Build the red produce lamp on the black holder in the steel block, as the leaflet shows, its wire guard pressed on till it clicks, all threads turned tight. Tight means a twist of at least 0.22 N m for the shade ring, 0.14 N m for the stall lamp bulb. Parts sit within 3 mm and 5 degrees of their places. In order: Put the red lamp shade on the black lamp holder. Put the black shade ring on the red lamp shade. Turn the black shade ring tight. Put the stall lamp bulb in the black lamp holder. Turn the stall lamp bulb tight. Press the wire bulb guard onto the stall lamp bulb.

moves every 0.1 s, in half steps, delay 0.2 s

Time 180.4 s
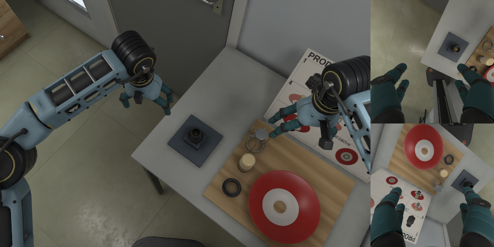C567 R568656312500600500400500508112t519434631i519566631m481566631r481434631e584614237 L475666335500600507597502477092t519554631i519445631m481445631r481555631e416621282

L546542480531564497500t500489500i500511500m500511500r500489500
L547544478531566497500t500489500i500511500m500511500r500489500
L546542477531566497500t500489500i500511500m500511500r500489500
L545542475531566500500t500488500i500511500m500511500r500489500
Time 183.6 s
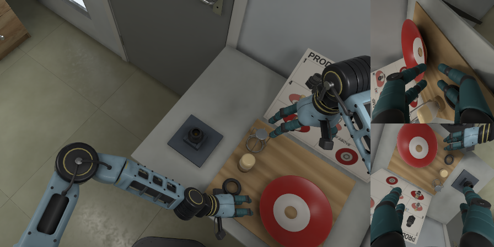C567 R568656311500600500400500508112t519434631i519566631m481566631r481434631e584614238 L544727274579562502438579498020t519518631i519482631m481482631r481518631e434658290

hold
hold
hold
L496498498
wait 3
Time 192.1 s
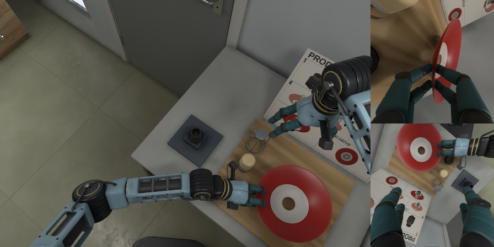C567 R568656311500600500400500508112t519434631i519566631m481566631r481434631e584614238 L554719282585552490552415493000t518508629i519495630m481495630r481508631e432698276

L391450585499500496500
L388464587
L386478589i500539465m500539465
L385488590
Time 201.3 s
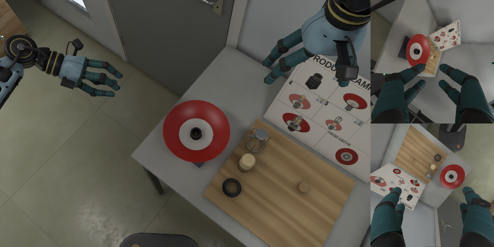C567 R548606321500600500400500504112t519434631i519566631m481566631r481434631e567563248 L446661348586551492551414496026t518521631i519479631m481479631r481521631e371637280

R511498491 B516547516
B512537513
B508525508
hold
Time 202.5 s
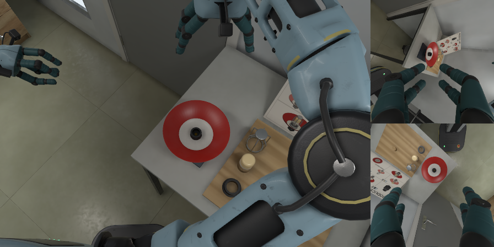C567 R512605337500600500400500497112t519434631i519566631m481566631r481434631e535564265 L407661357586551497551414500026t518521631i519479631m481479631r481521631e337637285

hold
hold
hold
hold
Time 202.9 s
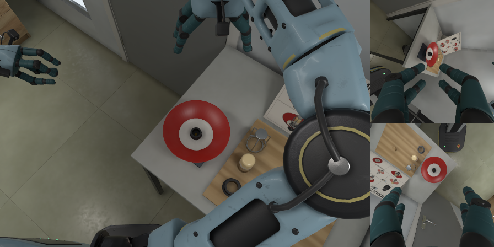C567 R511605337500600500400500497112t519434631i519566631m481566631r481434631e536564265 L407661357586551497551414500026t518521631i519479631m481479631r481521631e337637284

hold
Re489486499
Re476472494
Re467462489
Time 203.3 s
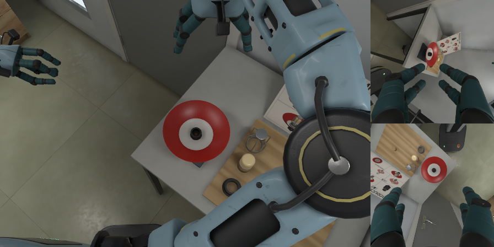C567 R511605337500600500400500497112t519434631i519566631m481566631r481434631e535564265 L407661357586551497551414500026t518521631i519479631m481479631r481521631e337637285

R502498490500496500500t500507500i500493500m500493500r500507500e471464485
R515500469500482500500t500512500i500488500m500488500r500512500e504488471
R532506442500462500500t500511500i500489500m500489500r500511500
R551518415500444500500t500511499i500489499m500489499r500511499
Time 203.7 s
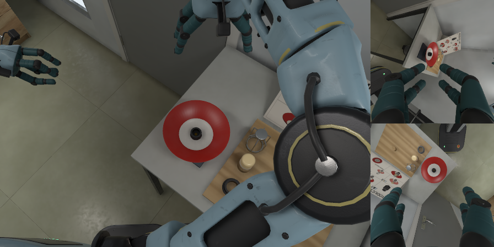C567 R512606337500600500400500497112t519436631i519564631m481564631r481436631e532559263 L407661357586551497551414500026t518521631i519479631m481479631r481521631e337637284

R564532396500430500500t500511500i500489500m500489500r500511500e578556416
R567546388500420500500t500511500i500489500m500489500r500511500e587584413
R561560390499416498500t500511500i500488500m500488500r500512500e585610420
R552580403499412498500t500504500i500494500m500494500r500506500e571618429
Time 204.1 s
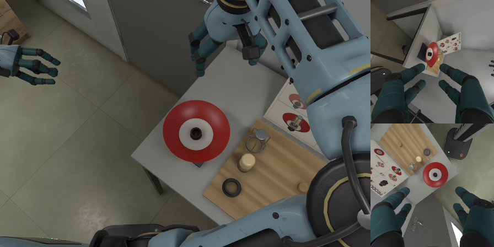C567 R518608326500600500404500471082t519452631i519550631m481550631r481450631e541563252 L407661357586551497551414500026t518521631i519479631m481479631r481521631e337637285

R540598421497408497500t500517498i500475497m500475497r500525497e549602434
R526616441496408498500t500504500i500494500m500494500r500506500e528568440
R516628457496410498500t500516497i500476494m500476494r500524494
R510634465497414497500t500494500i500508500m500508500r500492500
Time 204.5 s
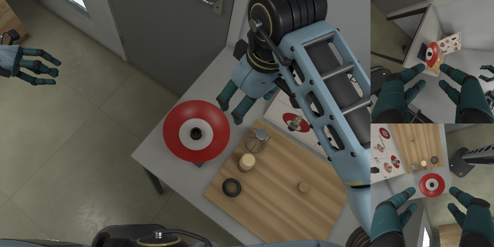C567 R529620310499600502429500430056t519464631i519536631m481536631r481464631e554582238 L407661356586551497551414500026t518521631i519479631m481479631r481521631e337637285

R509636471499418498500t500493501i500510501m500510501r500490501
R509636474500418500500
R511636475500418500500
R510636478500418500500
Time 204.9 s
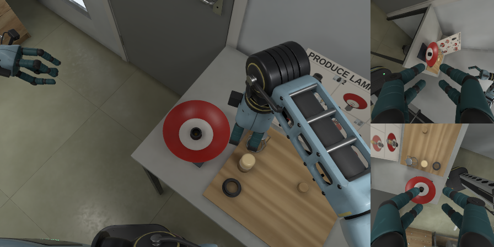C567 R531642304500600500471500404048t519466631i519530630m481531630r481469630e554585231 L407661357586551497551414500026t518521631i519479631m481479631r481521631e337637285

R510636478502420499500
R507636478503420500500
R507636478503418500500
R510636478503418500500
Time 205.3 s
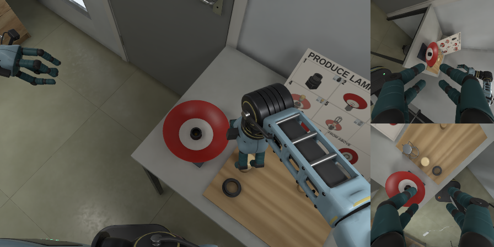C567 R533664301500600499517499401057t519463631i519537631m481537631r481463631e555586231 L407661357586551497551414500026t518521631i519479631m481479631r481521631e337637285

R509636479502418499500
R510636478502420499500
R509638479502420499500
R509636479502420499500
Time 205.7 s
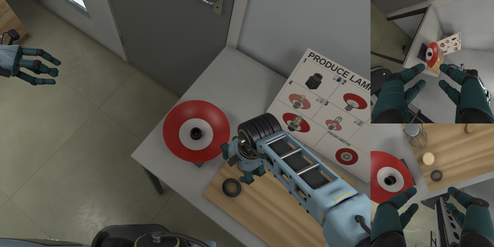C567 R535684298499600499555500416057t519463631i519537631m481537631r481463631e557592236 L407661357586551497551414500026t518521631i519479631m481479631r481521631e337637285

R509632479502422499500
R507620481502428499500
R506602482503440500500
R504576486503454500500
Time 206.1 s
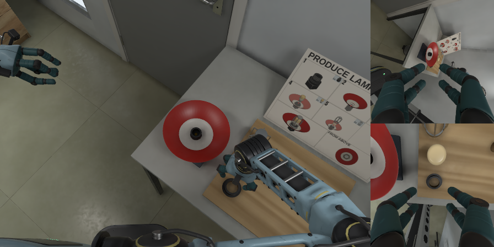C567 R537710295499600499589500454057t519463631i519537631m481537631r481463631e558604241 L407661357586551497551414500026t518521631i519479631m481479631r481521631e337637285

R504552492502468499500
R500530494502482499500
hold
hold
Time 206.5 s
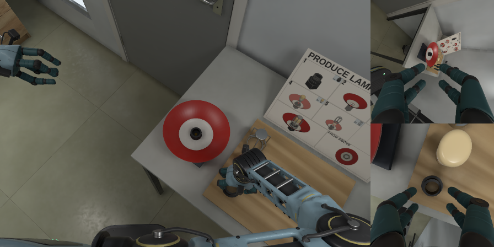C567 R538723292499600499598501480057t519463631i519537631m481537631r481463631e557613244 L407661357586551497551414500026t518521631i519479631m481479631r481521631e337637285

hold
R499498498
hold
hold
R499496498
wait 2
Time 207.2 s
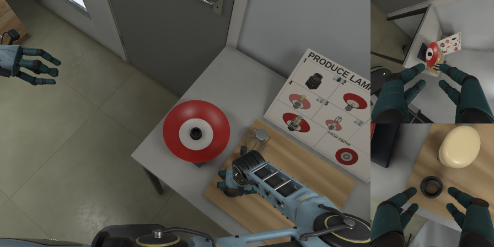C567 R538726292500600500599500485057t519463631i519537631m481537631r481463631e557615244 L407661357586551497551414500026t518521631i519479631m481479631r481521631e337637285

hold
R494516500
R493536501502500499500
R493550501
R494552500
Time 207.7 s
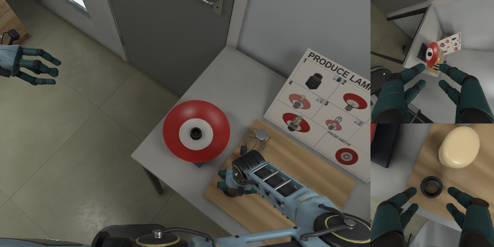C567 R538726292500600500599500485057t519463631i519537631m481537631r481463631e557615244 L407661357586551497551414500026t518521631i519479631m481479631r481521631e337637285

R496546498
R497540497
R497526497
hold
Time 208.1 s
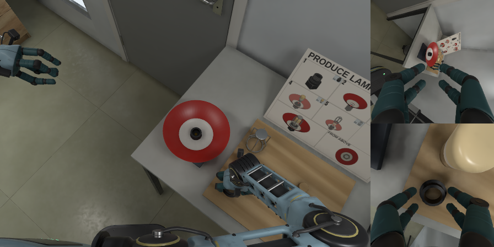C567 R537735293500600500599500485057t519463631i519537631m481537631r481463631e555622245 L407661357586551497551414500026t518521631i519479631m481479631r481521631e337637285

hold
hold
hold
Rt500505500i500495500m500495500r500505500
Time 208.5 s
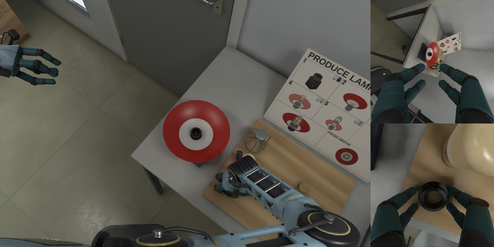C567 R537738293500600500599500485057t519463631i519537631m481537631r481463631e555625246 L407661357586551497551414500026t518521631i519479631m481479631r481521631e337637285

hold
Rt500505500i500495500m500495500r500505500
Rt500505500i500495500m500495500r500505500
Rt500505500i500495500m500495500r500505500
Rt500505500i500495500m500495500r500505500
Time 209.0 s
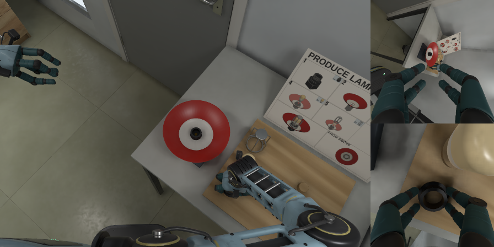C567 R537738293500600500599500485050t519467631i519533631m481533631r481467631e555625246 L407661357586551497551414500026t518521631i519479631m481479631r481521631e337637285

Rt500506500i500495500m500495500r500505500
Rt500506500i500495500m500495500r500505500
Rt500500499i500499500m500499500r500506500
Rt500506498i500490498m500490498r500509498
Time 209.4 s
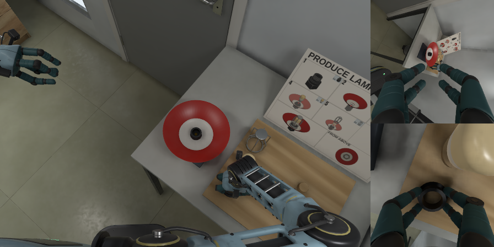C567 R537738293500600500599500485039t519473631i519528631m481528631r481472631e555625246 L407661357586551497551414500026t518521631i519479631m481479631r481521631e337637285

Rt500513496i500480494m500480494r500517494
Rr500517494
R499482498500492500500
R499452498500478500500
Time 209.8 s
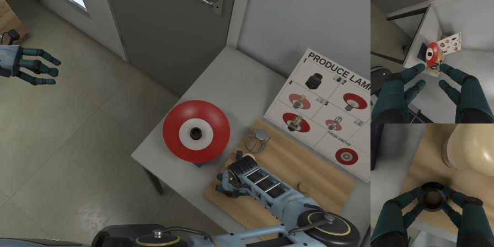C567 R537738293500600500599500485035t519476631i519526631m481526631r481475631e555625246 L407661357586551497551414500026t518521631i519479631m481479631r481521631e337637285

R499418498500460500500
R499388498500440500500i500481494m500481494r500518495
R492376506500422500500t500514496i500478493m500478493r500520493
R481376524500406500500t500515495i500476491m500476491r500523492
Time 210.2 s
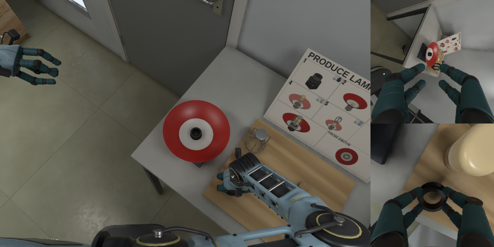C567 R537730293500600501600500499034t519476631i519526631m481526631r481475631e556620245 L407661357586551497551414500026t518521631i519479631m481479631r481521631e337637285

R463396550497398500500t500516495i500475491m500475491r500524491
R446426575497396500500
R433456597498400501500
R424478609498404501500
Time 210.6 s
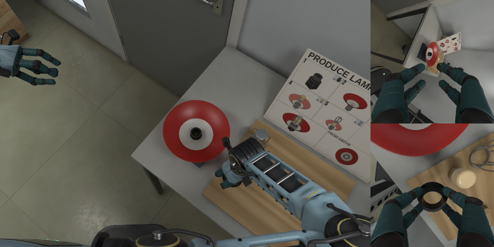C567 R534711298501600501587499549033t519476631i519526631m481526631r481475631e558607242 L407661356586551497551414500026t518521631i519479631m481479631r481521631e337637285

R421494614500410500500e464606575
R418506614500412500500e450602587
R420518610500414500500
R426530602502416499500
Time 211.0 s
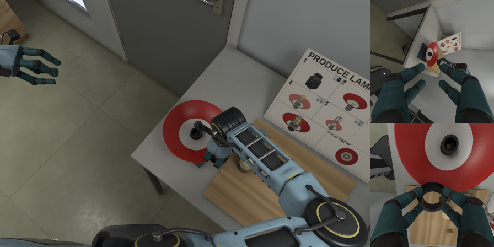C567 R522708315500600500550500587033t519476631i519526631m481525631r481475631e555621250 L407661357586551497551414500026t518521631i519479631m481479631r481521631e337637285

R436538586503428500500
R452538564503444500500
R468530540503464500500
R483518520
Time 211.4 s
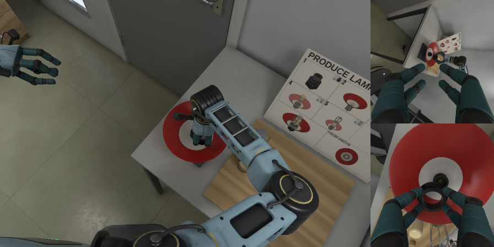C567 R511713332499600499507501600033t519476631i519526631m481525631r481475631e545635265 L407661357586551497551414500026t518521631i519479631m481479631r481521631e337637285

hold
R500502500502498499500t499513496i501478493m501479493r501520493
Rt499510498i501482495m501482495r501516495
hold
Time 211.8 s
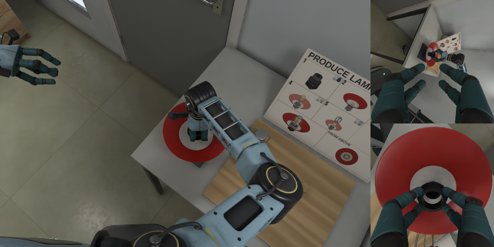C567 R508716336499600500495500600033t519476631i519526631m481525631r481475631e540638270 L407661357586551497551414500026t518521631i519479631m481479631r481521631e337637284

R499500498t499511497r501517495
R496504498i501482495m501483495r501517495
R496508498
R496512498
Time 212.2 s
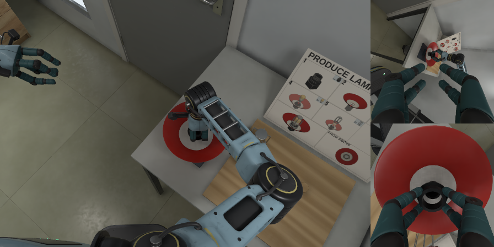C567 R508716336500600500495500600034t519475631i519526631m481526631r481475631e540638270 L407661357586551497551414500026t518521631i519479631m481479631r481521631e337637284

R496512498
R496514498
R499512498
R499512498
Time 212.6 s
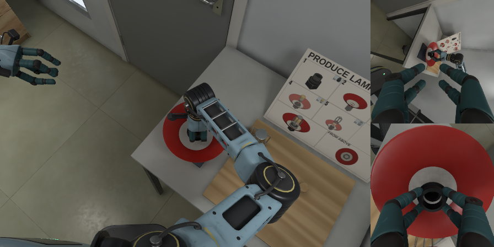C567 R507718336499600500495500600034t519475631i519526631m481526631r481475631e539639270 L407661357586551497551414500026t518521631i519479631m481479631r481521631e337637284

R499512498
R499512498
R500512497
R500512497
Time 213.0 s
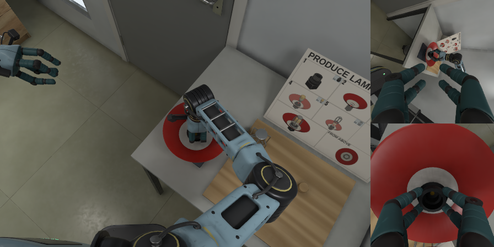C567 R507721336500600500495500600034t519475631i519526631m481526631r481475631e538640270 L407661357586551497551414500026t518521631i519479631m481479631r481521631e337637284

R500512497
R499512498
R499512498
R499512498t500512497i501481494m501481494r501518494
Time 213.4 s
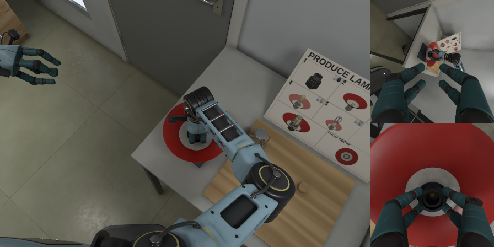C567 R507723336500600500495500600034t519475631i519526631m481526631r481475631e537641271 L407661357586551497551414500026t518521631i519479631m481479631r481521631e337637284

R500514497i501481494m501481494r501518494
R500516497t500514496i501479493m501479493r501521493
R502500499t500516495i501475491m501475491r501524491
Ri501475491m501475491r501524491
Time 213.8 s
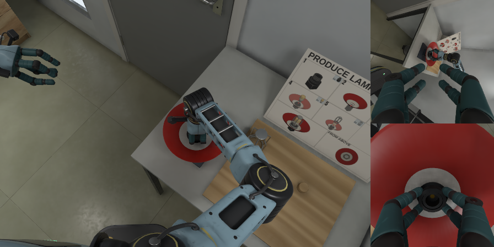C567 R507724336500600501495499600034t519475631i519526631m481525631r481475631e537641271 L407661356586551497551414500026t518521631i519479631m481479631r481521631e337637285

hold
R499500498m500476491
hold
hold
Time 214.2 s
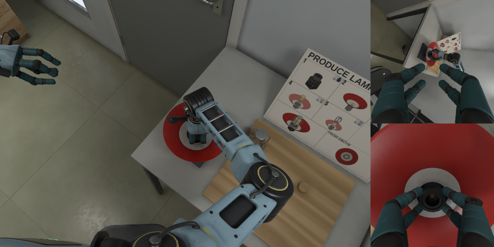C567 R507724337500600500495500600033t519476631i519526631m481525631r481475631e537641271 L407661357586551497551414500026t518521631i519479631m481479631r481521631e338637285

R500500497500546500500
R500500497500592500500
R500500497500628500500
R500500497502642499500
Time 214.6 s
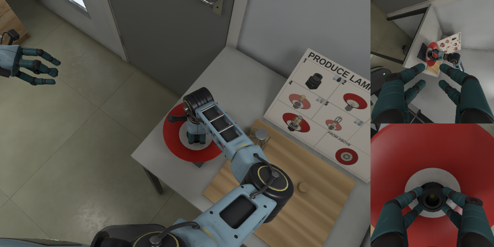C567 R507724336500600500506500600033t519476631i519526631m481525631r481475631e537641271 L407661357586551497551414500026t518521631i519479631m481479631r481521631e337637285

R500500497502644499500
R500500497502646499500
R500500497500646500500
R500500497500646500500
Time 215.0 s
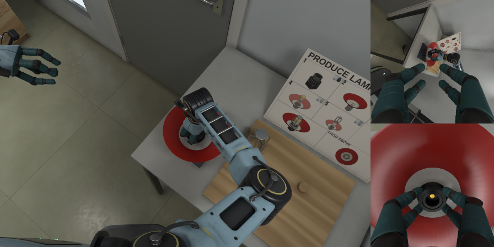C567 R507724336500600501575500566033t519476631i519526631m481525631r481475631e536643270 L407661357586551497551414500026t518521631i519479631m481479631r481521631e337637285

R500500497500646500500e484524493
R500500497502646499500
R500502497502646499500
R500502497502646499500
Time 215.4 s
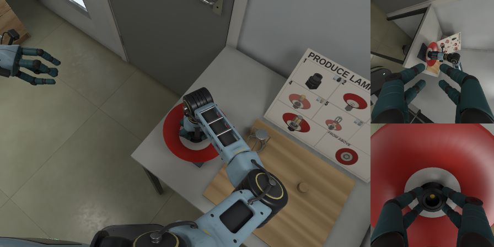C567 R507724336500600500599500489033t519476631i519526631m481525631r481475631e535646268 L407661357586551497551414500026t518521631i519479631m481479631r481521631e337637284

R500500497500646500500
R500500497500646500500
R500500497500646500500e476526494
R500500497500646500500
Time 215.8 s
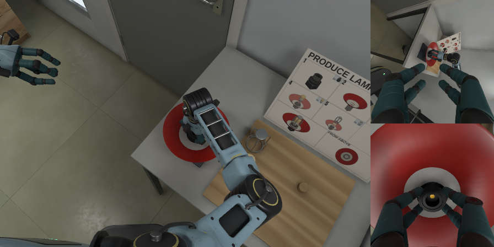C567 R507724337500600500559500419033t519476631i519526631m481525631r481475631e533649266 L407661357586551497551414500026t518521631i519479631m481479631r481521631e337637284

R500502497500646500500
R500502497499646498500
R499502496499646498500
R499502496500646500500e469530492
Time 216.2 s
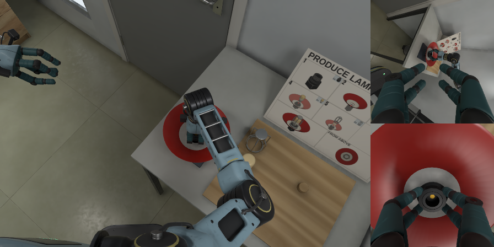C567 R507724337500600500481500402033t519476631i519526631m481525631r481475631e530653265 L407661357586551497551414500026t518521631i519479631m481479631r481521631e337636284

R499502496500646500500
R499500496500646500500
R499502496500646500500
R499502498500646500500e476516497
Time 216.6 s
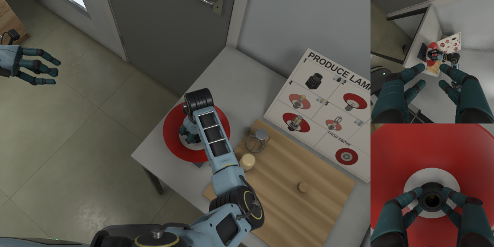C567 R507724337499600500414499448033t519476631i519526631m481525631r481475631e526657263 L407661357586551497551414500026t518521631i519479631m481479631r481521631e337637284

R499502498500646500500e488506502
R499502498500638500500
R499500498500598500500
R499500498500554500500
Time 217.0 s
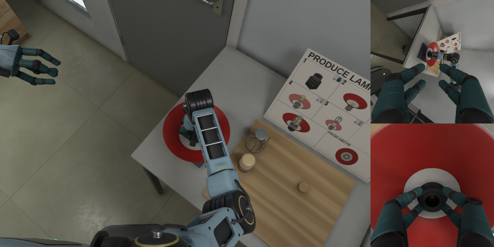C567 R507724336499600500404499528033t519476631i519526631m481525631r481475631e522660261 L407661357586551497551414500026t518521631i519479631m481479631r481521631e337637284

hold
R499500498500506500500
hold
hold
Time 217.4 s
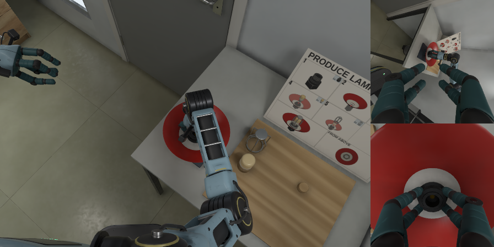C567 R507724336499600500419499558033t519476631i519526631m481525631r481475631e521661261 L407661357586551497551414500026t518521631i519479631m481479631r481521631e337637285

hold
Rt500508498i500487497m500487497r500513497
Rt500501500i500501500m500501500r500501500
Rt500498500i500502500m500502500r500498500
Rt500496500i500504500m500504500r500496500
Rt500494500i500505500m500505500r500494500
R499500498t499494500i500505500m500505500r500494500
Rt499497500i500502500m500503500r500497500
